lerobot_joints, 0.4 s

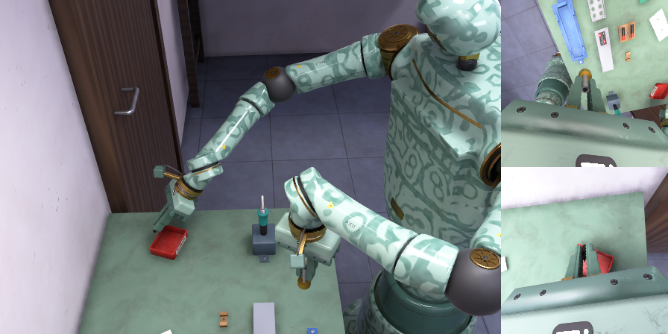R joints 75 26 -94 59 -147 45 -129, 706 -212 881, 67 3 -74, -5 -100 -8, 8. L joints 108 42 -99 107 131 -104 141, 456 182 1072, 0 0 -100, 69 -72 1, 11. Torso joints 363. Base. Camera 714 791 1932, -19 -72 -67, -96 28 -4
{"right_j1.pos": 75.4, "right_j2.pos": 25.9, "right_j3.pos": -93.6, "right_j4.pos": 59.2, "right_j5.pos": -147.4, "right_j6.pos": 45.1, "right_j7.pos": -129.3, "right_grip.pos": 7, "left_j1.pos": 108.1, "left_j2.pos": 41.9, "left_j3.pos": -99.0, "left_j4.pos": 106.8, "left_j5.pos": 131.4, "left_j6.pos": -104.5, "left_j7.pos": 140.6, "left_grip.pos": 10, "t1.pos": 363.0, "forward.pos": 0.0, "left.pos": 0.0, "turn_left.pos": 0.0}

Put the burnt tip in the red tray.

{"right_j1.pos": 74.7, "right_j2.pos": 25.2, "right_j3.pos": -93.4, "right_j4.pos": 57.8, "right_j5.pos": -147.3, "right_j6.pos": 44.0, "right_j7.pos": -129.2, "right_grip.pos": 0, "left_j1.pos": 108.1, "left_j2.pos": 41.9, "left_j3.pos": -99.0, "left_j4.pos": 106.8, "left_j5.pos": 131.4, "left_j6.pos": -104.5, "left_j7.pos": 140.6, "left_grip.pos": 0, "t1.pos": 363.0, "forward.pos": 0.0, "left.pos": 0.1, "turn_left.pos": 0.0}
